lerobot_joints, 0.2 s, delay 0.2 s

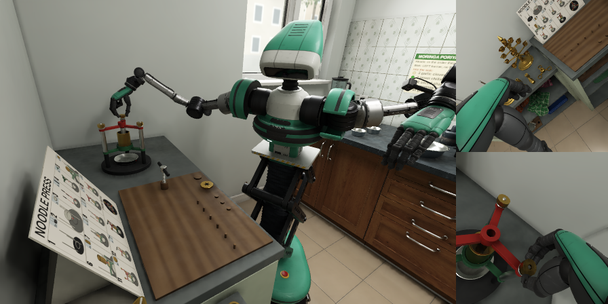R joints 7 69 50 74 60 -89 -15, 373 -722 237, 0 0 -100, 93 -37 0, 22, tips 14 28 124, 23 66 125, 6 65 126, -10 43 56, -22 42 51. L joints 79 123 -48 121 128 -72 -25, 322 411 321, 1 0 -100, -87 50 -1, 96, tips 15 12 123, 21 -106 124, 4 -106 125, -13 -107 122, -28 -104 102. Torso joints 230. Base. Camera 1003 339 539, -77 -51 -39, -57 82 5
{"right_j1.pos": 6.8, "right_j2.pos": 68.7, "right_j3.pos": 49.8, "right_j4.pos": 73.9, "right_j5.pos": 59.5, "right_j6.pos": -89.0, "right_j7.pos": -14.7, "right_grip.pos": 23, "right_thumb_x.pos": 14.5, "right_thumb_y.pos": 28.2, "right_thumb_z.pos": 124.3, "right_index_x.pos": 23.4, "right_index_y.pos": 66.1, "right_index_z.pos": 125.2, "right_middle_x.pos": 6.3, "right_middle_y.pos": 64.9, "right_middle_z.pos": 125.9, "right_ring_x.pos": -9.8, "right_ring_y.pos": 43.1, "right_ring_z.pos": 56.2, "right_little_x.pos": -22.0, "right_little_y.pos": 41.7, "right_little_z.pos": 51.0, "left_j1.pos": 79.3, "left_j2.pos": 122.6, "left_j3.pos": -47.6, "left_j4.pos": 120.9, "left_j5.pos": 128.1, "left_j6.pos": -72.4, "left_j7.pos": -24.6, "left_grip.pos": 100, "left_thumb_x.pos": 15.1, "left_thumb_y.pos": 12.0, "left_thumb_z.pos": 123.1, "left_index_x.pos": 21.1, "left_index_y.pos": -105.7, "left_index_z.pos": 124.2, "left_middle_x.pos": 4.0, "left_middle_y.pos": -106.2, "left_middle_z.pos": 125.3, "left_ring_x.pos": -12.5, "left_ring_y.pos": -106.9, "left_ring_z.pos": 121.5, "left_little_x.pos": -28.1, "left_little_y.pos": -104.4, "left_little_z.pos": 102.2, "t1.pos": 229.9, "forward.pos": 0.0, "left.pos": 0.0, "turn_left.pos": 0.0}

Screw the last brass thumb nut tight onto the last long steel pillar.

{"right_j1.pos": 5.3, "right_j2.pos": 70.0, "right_j3.pos": 40.3, "right_j4.pos": 85.3, "right_j5.pos": 35.0, "right_j6.pos": -96.0, "right_j7.pos": 40.8, "right_grip.pos": 8, "right_thumb_x.pos": 16.7, "right_thumb_y.pos": 33.9, "right_thumb_z.pos": 122.7, "right_index_x.pos": 22.6, "right_index_y.pos": 61.9, "right_index_z.pos": 124.2, "right_middle_x.pos": 6.3, "right_middle_y.pos": 60.6, "right_middle_z.pos": 124.4, "right_ring_x.pos": -9.8, "right_ring_y.pos": 42.0, "right_ring_z.pos": 58.1, "right_little_x.pos": -21.0, "right_little_y.pos": 40.7, "right_little_z.pos": 53.0, "left_j1.pos": 79.3, "left_j2.pos": 122.6, "left_j3.pos": -47.6, "left_j4.pos": 120.9, "left_j5.pos": 128.1, "left_j6.pos": -72.4, "left_j7.pos": -24.6, "left_grip.pos": 100, "left_thumb_x.pos": 15.1, "left_thumb_y.pos": 12.0, "left_thumb_z.pos": 123.1, "left_index_x.pos": 21.1, "left_index_y.pos": -105.7, "left_index_z.pos": 124.2, "left_middle_x.pos": 3.9, "left_middle_y.pos": -106.2, "left_middle_z.pos": 125.3, "left_ring_x.pos": -12.6, "left_ring_y.pos": -106.9, "left_ring_z.pos": 121.5, "left_little_x.pos": -28.2, "left_little_y.pos": -104.4, "left_little_z.pos": 102.2, "t1.pos": 230.0, "forward.pos": -0.1, "left.pos": 0.0, "turn_left.pos": 0.0}
